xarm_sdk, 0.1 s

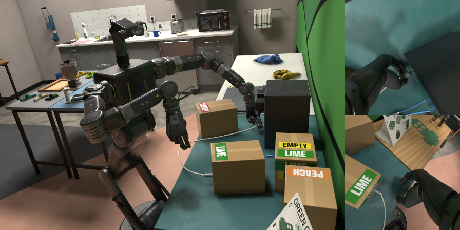R 485 -175 255, -2 34 -94, 56 -78 -30, 32, tips 15 23 124, 24 71 125, 7 70 125, -10 40 66, -21 39 59. L 533 424 53, 60 -65 -47, 15 -48 87, 11, tips 14 -34 124, 22 -61 125, 8 -60 125, -10 -43 56, -22 -42 51. Base. Camera 1151 -979 857, -61 68 -42, 78 62 -13
right.set_servo_cartesian([485.0, -174.7, 255.5, -162.5, -10.2, 32.3])
right.set_gripper_position(285)
right.move_thumb(15.2, 23.3, 124.0)
right.move_index(23.5, 70.7, 125.5)
right.move_middle(6.5, 70.2, 125.4)
right.move_ring(-10.2, 40.5, 66.1)
right.move_little(-21.4, 39.0, 59.4)
left.set_servo_cartesian([532.7, 424.4, 53.0, 118.3, -10.5, 36.7])
left.set_gripper_position(98)
left.move_thumb(14.2, -34.0, 123.9)
left.move_index(22.1, -60.5, 124.5)
left.move_middle(8.0, -59.7, 124.5)
left.move_ring(-10.4, -43.0, 55.7)
left.move_little(-22.1, -42.2, 51.0)
base.move(0.0, 0.0, 0.0)

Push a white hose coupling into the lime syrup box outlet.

right.set_servo_cartesian([485.4, -174.8, 255.3, -162.4, -10.2, 32.3])
right.move_thumb(15.2, 23.5, 124.0)
right.move_index(23.5, 70.7, 125.7)
right.move_middle(6.6, 70.2, 125.4)
right.move_ring(-10.0, 40.7, 66.2)
right.move_little(-21.1, 38.9, 59.5)
left.set_servo_cartesian([538.1, 425.5, 54.9, 118.0, -11.0, 36.8])
left.set_gripper_position(2)
left.move_thumb(19.0, -68.4, 107.4)
left.move_index(20.2, -41.8, 116.7)
left.move_middle(5.6, -43.7, 116.5)
left.move_ring(-10.6, -43.3, 55.4)
left.move_little(-21.4, -41.3, 50.7)
base.move(-0.1, 0.0, 0.0)
